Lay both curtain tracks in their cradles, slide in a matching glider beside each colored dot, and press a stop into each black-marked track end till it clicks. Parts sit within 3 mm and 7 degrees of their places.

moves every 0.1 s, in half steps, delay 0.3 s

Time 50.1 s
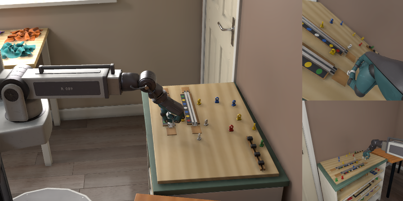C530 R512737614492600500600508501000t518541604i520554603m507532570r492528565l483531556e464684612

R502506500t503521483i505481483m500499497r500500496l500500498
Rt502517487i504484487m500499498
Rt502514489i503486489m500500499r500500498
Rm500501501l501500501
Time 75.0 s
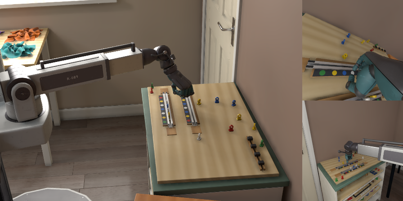C530 R528736669492600505584510447001t518534604i518563605m506536587r491531578l482532570e481683667

R540508501500530498500
R526506499500520500500
R514504498500512500500
hold
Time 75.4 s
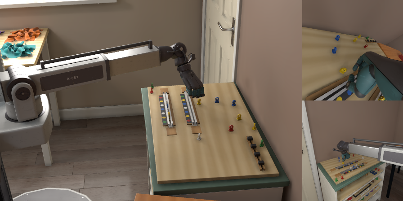C530 R541738670495600506561508421001t518534604i518563605m506536587r491531578l482532570e499684676

hold
hold
hold
R504506501500494500500
R504512503500488500500
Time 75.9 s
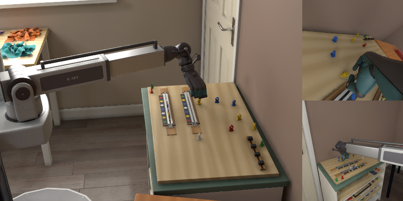C530 R543738670496600506555507417001t518534604i518563605m506536587r491531578l482532570e504685678

R504520503498484502500
R506528503498484502500t500502500i500498500
R504526501500490500500t500505500i501495499
R502522500
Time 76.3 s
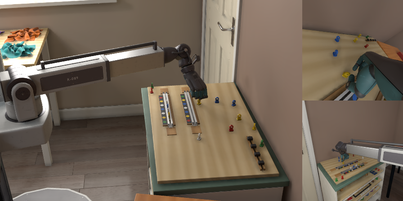C530 R544740670496600506560507421001t518534604i518563605m506536587r491531578l482532570e504686677

Ri501495499
Ri501495499
R500500498t500501500
Rt500502500i500497499
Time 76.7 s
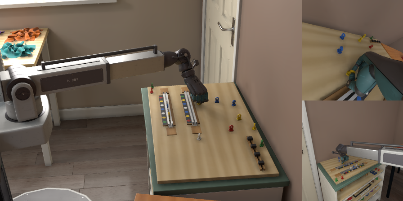C530 R545746671495600505565507424000t518538604i519558604m506536587r491531578l482532570e503691677

Rt501504497i501495497m500500499
Rt502516487i503485487m500499496r500499497l501499498
R502500500t504525477i506478477m500498496r500499496l501499496
Rt505527474i506476474m500498496r500499496l502499496
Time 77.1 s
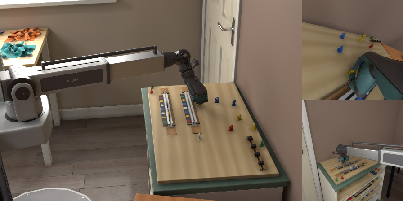C530 R544746671495600505565507424000t518539604i520554603m506536587r491531578l482532570e503692677

R500498500t505529473i507475473m500498496r500499496l502499496
R500488500m500498496r500499496l501500496
R500478500m500499496r500499496l501499496
R496466502500496500500i507475472m501499496r500499496l501499496
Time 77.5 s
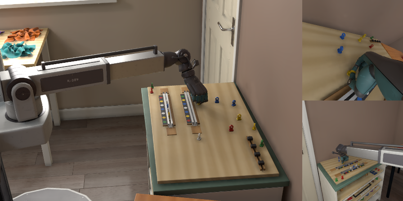C530 R545746671495600505565507424000t518540603i520553602m506534582r491530575l483531566e503692677

R489458507500492500500m501499496r500499496l501500496
R474458521500484500500m500499496r500499496
R458466536500472500500m500499496r500499496
R444478548500464500500m500500496r500500496l500500499
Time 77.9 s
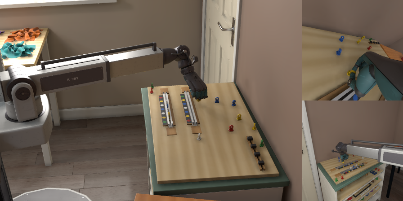C530 R544740671495600505567507426000t517541604i520554603m507533577r492529570l484530560e503688677

R434486553500458500500
R430494555502456500500
R430498555502456502500m500501498r500500497
R431502557500456502500
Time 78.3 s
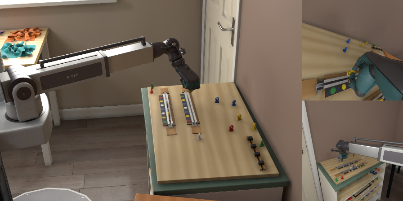C530 R533733680494600503582507443000t517541604i520554603m507532572r492528566l484531557e491681680

R433508557500458500500
R438514550502460500500
R445522545502464502500
R462530531502474502500
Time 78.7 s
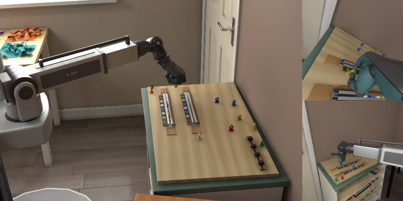C530 R518733693493600501596507473000t517541604i520554603m507533570r492528565l484531557e474681683

R480534517502486502500
R493532507500494502500
R498526502500498500500
R500514500
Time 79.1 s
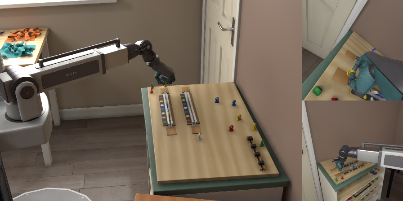C530 R507738701493600500600507496000t517541604i520554603m507533570r492528565l484531557e462685685

R502504498
hold
hold
hold
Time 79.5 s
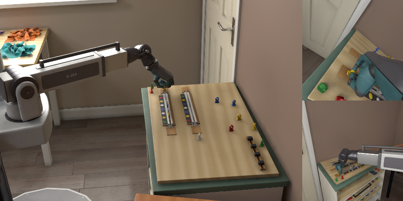C530 R506743702493600500600507498000t517541604i520554603m507533570r492528565l484531557e461689685

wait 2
R501506496500500502500
R501510492499500506500
R502508486
R503504477
R502502469500502502500
R504500465
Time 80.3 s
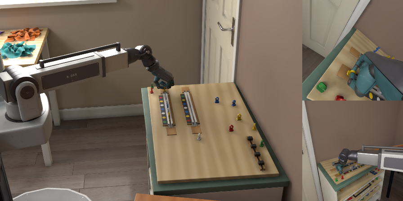C530 R506744701491600499600509498000t517541604i520554603m507533570r492528565l484531557e462690685

R504500469500500500500
R503500477
R502500488
hold
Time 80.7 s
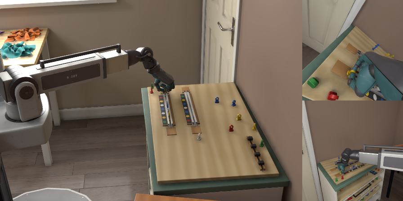C530 R506745696489599500599511497000t517541604i520554603m507533570r492528565l484531557e463690680

hold
R501500492
R502500484
R504500467500502500500
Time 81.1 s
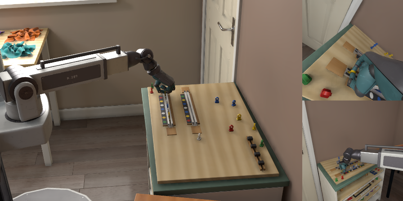C530 R506745693489599500599511497000t517541604i520554603m507533570r492528565l484531557e463690677

R504500455
R504500449500502500500
R504500451
R503500461500502500500
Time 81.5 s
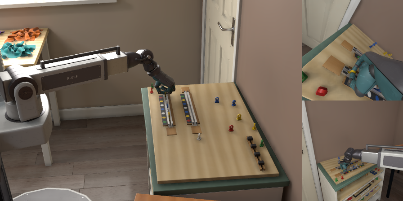C530 R507745689490599499599510497000t517541604i520554603m507533570r492528565l484531557e463690674

R503500477
R503500490
hold
hold
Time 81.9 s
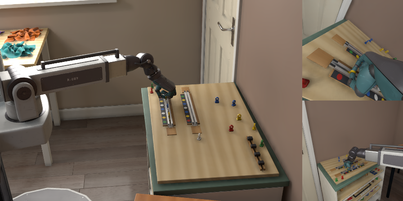C530 R507745679490599500599510496000t517541604i520554603m507533570r492528565l484531557e462690666

Rt504523481i505479480
Rt501509494i501492494r500500499l500500501
Rt500499500i500501500r499500500l499500500
Rr499500500l501500500
Ri498502500r501500500l501500500
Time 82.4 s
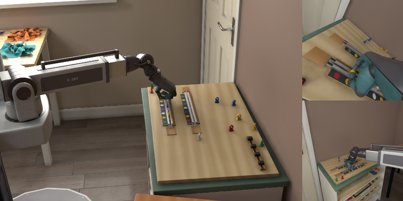C530 R507745678490599500599510495000t517540604i520554603m507533570r492528565l484531557e462690665

Rt500499501r501500500
Rt500497500i499503501
Rt500493501i498508502m500500505r499500503l500500505
Ri499507502m499501510l499500505
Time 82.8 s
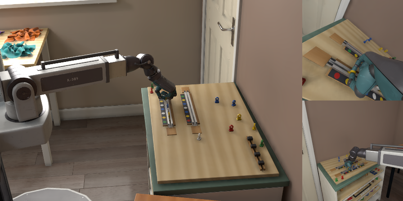C530 R507745678490599500599510495000t517539604i520555603m507533570r492528566l484531556e462690665

Rt500497500m499502508r499502506l499501509
Rt500500499i500501500m500501503r500501505l499501506
R502490498m500501506
R500480498r500501503l500501502
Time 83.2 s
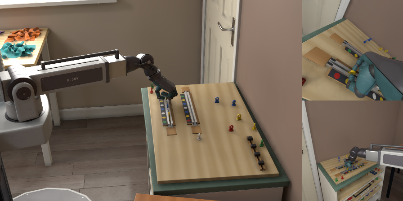C530 R507745678490599500599510495000t517533605i518562605m507533575r492528569l483530559e462690665

R498474502m500501505l500501502
R495474509500498500500m500501503r500502504l500501505
R485478522500494500500m500501503
R471486538500490500500m500501502l500501502
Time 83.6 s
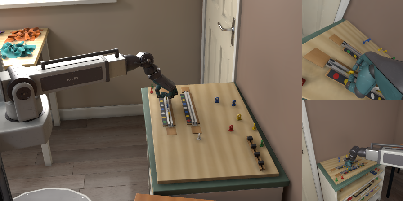C530 R507742678490599500599510495000t517533604i518563605m507534583r492529574l482531565e462688665

R457494556500486498500m500501501l500500502
R448498569502484498500l500500501
R452502565502486498500
R460504553502488498500
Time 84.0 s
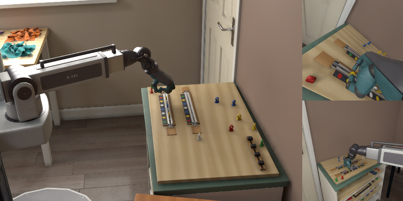C530 R503738683490600499600510500001t517533604i518563605m507535586r492531578l482532570e459684668

R475506538502490500500
R485506522
hold
R500500500500498500500
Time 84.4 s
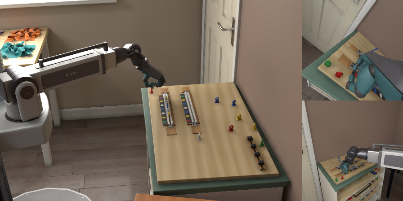C530 R493738697493600498599507510001t517533604i518563605m507536586r492531578l482532570e449685677

hold
hold
R502506500
R502514502
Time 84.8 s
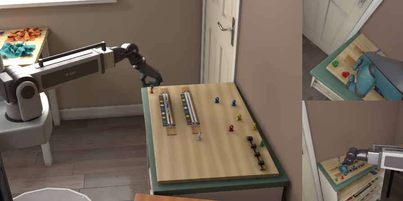C530 R491738700493600499599507513001t517533604i518563605m507536586r492531578l482532570e447686678

R501522504502498500500
R501528504t500501500i500498500
R502526502t500505500i500495499
R502518500
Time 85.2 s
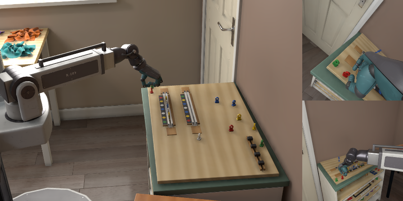C530 R491740700493600498599507513001t517533604i518563605m507536586r492531578l482532570e447687679

R502508500i501495499
Ri501495499
Rt500501500i501495499
Rt500502500
